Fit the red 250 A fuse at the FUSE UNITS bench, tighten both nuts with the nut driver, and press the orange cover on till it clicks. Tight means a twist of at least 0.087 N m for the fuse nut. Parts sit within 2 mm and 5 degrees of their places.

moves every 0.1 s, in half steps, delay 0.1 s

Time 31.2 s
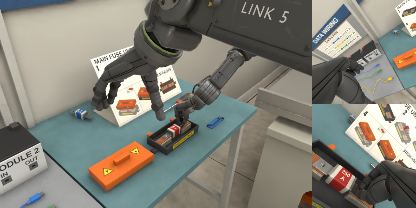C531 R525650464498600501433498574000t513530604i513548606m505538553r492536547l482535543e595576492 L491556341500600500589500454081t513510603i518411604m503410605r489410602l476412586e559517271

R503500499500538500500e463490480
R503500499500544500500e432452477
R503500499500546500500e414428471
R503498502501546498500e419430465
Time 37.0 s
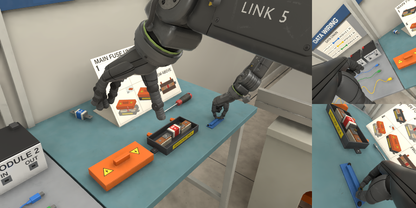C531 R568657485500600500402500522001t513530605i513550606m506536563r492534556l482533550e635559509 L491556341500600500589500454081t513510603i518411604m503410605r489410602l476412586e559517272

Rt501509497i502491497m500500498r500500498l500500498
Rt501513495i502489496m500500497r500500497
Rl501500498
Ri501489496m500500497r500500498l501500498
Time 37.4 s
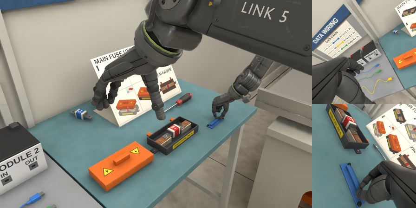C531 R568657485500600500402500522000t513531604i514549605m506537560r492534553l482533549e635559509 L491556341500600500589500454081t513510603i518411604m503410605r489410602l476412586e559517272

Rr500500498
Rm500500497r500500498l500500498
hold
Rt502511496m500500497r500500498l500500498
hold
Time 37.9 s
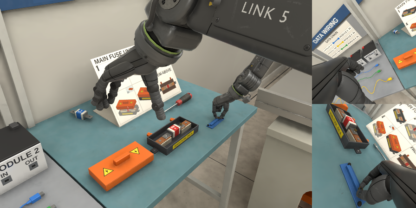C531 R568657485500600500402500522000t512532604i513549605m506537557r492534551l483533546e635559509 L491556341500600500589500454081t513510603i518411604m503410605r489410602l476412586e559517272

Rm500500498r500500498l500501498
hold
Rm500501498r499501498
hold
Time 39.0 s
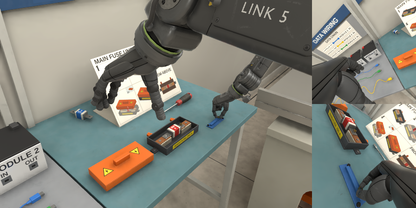C531 R567653485500600500402500522000t513532604i513549605m506538553r491535548l482534543e636558509 L491556341500600500589500454081t513510603i518411604m503410605r489410602l476412586e559517272

R441436462
R415442444
R401452433e398498494
R394462428500502500500e382500487
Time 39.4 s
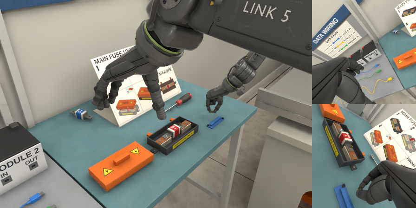C531 R554643476500600500402500522000t513532604i513549605m506538553r491535547l482535543e626556509 L491556341500600500589500454081t513510603i518411604m503410605r489410602l476412586e559517272

R390470426e376504476
R390480426e375508466
R391490425e377512456
R391502425501502503500
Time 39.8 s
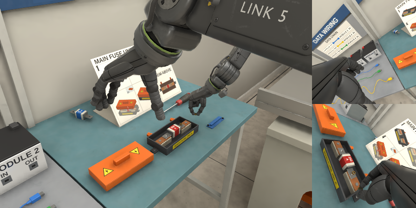C531 R535640464500600500403500523000t513532604i513549605m506538553r491535547l482535543e604557504 L491556341500600500589500454081t513510603i518411604m503410605r489410602l476412586e559517272

R391510425
R392518427
R399522432500502500500e405530421
R426530448e430526434
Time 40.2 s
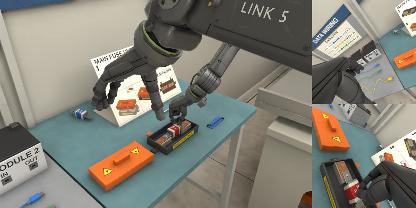C531 R515643451500600500403500524000t513532604i513549605m506538553r491535547l482535543e586562492 L491556341500600500589500454081t513510603i518411604m503410605r489410602l476412586e559517271

R456536469e456528450
R481528489e480524471
R497516498501500503500e494516487
Re498504496
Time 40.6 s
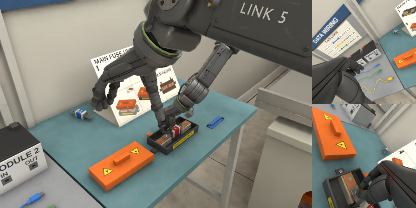C531 R509648447501600500403501525000t513532604i513549605m506538553r491535547l482535543e580565486 L491556341500600500589500454081t513510603i518411604m503410605r489410602l476412586e559517271

hold
hold
hold
R503504502500502504500
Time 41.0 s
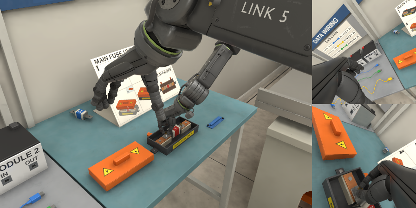C531 R509648447500600500403500524000t513532604i513549605m506538553r491535547l482535543e580565486 L491556341500600500589500454081t513510603i518411604m503410605r489410602l476412586e559517271

R504510505500504507500
R504512505
R504510505
R503506502
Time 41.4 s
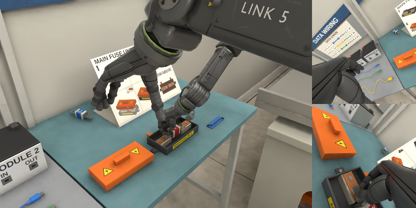C531 R509650447497600501404497526000t513532604i513549605m506538553r491535547l482535543e581567486 L491556341500600500589500454081t513510603i518411604m503410605r489410602l476412586e559517271

R503504499500504500500
R503502499500514500500
R503502499500528500500
R503500499500538500500
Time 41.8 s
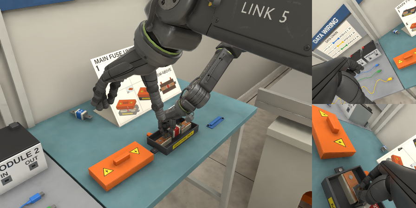C531 R509650447497600501406497533000t513531604i513549605m506538553r491535547l482535543e581569485 L491556341500600500589500454081t513510603i518411604m503410605r489410602l476412586e559517271

R503500499500544500500
R502500501500548500500e484516472
R502500501500546500500
R503500499500532500500
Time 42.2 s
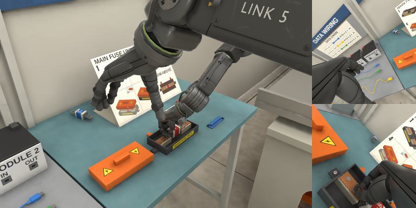C531 R509651447498600501418497558000t512531604i513548605m506538553r491535547l482535543e579572480 L491556341500600500589500454081t513510603i518411604m503410605r489410602l476412586e559517271

hold
hold
hold
hold
hold
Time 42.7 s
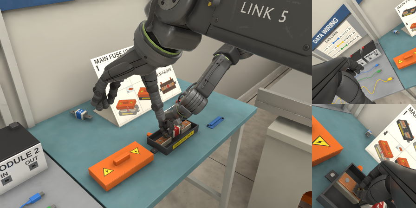C531 R509651447498600501423497563000t512531604i513549605m506538553r491535547l482535543e578573479 L491556341500600500589500454081t513510603i518411604m503410605r489410602l476412586e559517271

R502498501t502506499i501494498
Rt500499500i500499500
R502498501499500502500i500501500
R502496501t500499500i500502500
R502478501t500498500i500502500
R503454502t500497500i499503500
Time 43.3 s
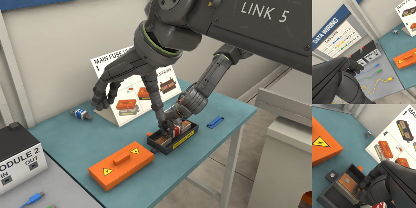C531 R509650447497600501422497563003t511529605i513551605m506538553r491535547l482535543e578573480 L491556341500600500589500454081t513510603i518411604m503410605r489410602l476412586e559517271

R509426505t501495500i500504500m500499503r500500502l500500502e502460527
R519406511i500503500m500498504r500499503l500499502e501434538
R542408530i500502500m500499506r500499506l501498505e510408553
R570418550l500499503e529400564
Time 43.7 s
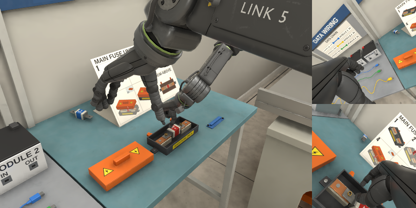C531 R512636449496600501422497563009t512524605i513555606m506536557r492534550l482534545e579563486 L491556341500600500589500454081t513510603i518411604m503410605r489410602l476412586e559517271

R591430562499500497500e547398568
R599436567m500500502r500500502l500500501e566414568
R601438568499502495500r500500502l500500501e585432568
R600438570m499500502e601442566
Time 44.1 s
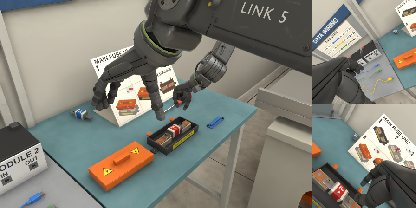C531 R528624460497600501422497563009t512524604i513555606m506536560r492534554l482533548e590547499 L491556341500600500589500454081t513510603i518411604m503410605r489410602l476412586e559517271

R598440566l500500501
R593444563498500496500m500500502r500500501l501500501
R578452552l501500501
R561464539l501500501
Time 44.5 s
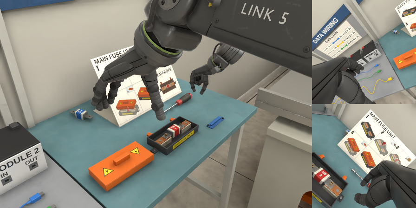C531 R543614471498600500423499563009t512524604i513555606m505536562r492534555l482533549e610540508 L491556341500600500589500454081t513510603i518411604m503410605r489410602l476412586e559517271

R537478525
hold
hold
R503500499
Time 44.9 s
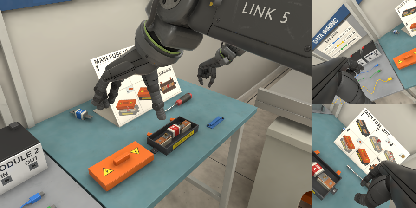C531 R547611474499600500423500563009t512524604i513555606m506536562r492534556l482533550e616539509 L491556341500600500589500454081t513510603i518411604m503410605r489410602l476412586e559518272

hold
hold
hold
hold
R504498500
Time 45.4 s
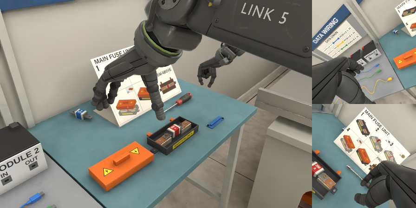C531 R548611474499600500423500563009t512524604i513555606m506536562r492534556l482533550e616539509 L491556341500600500589500454081t513510603i518411604m503410605r489410602l476412586e559517272

hold
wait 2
B503499500
R502500501 B510495500
B520490500
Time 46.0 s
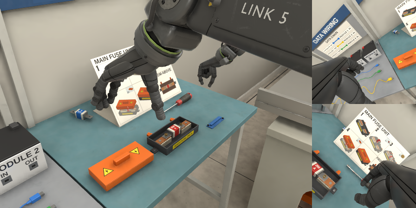C531 R546611476499600500423499563009t512524604i513555606m506536562r492534556l482533550e615539511 L490555343500600500589500454081t513510603i518411604m503410605r489410602l476412586e557518273

B530486500
B539482500
B546479499
B551477499
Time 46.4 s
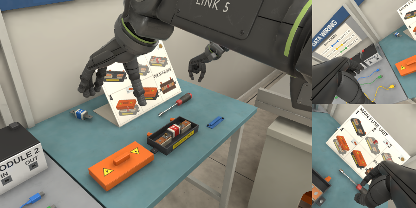C531 R536611490499600500423500563009t512524604i513555606m506536562r492534556l482533550e605539525 L479556357500600500589500454081t513510603i518411604m503410605r489410602l476412586e546518287

B552476500
B551476500
B549477500
B544479500
